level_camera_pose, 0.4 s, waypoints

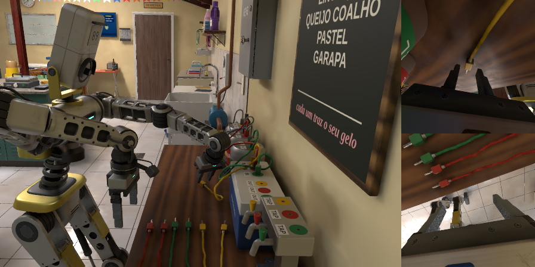R -194 451 755, 0 100 0, -11 0 -99, 110. L 24 516 1116, -24 87 43, -87 0 -50, 38. Base. Camera 553, 1 28 96, 100 -2 0
R451613439500600500489500401110 L506629529476587543413500450038 B500500500

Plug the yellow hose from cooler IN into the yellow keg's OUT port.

L506634529475587543414500449038
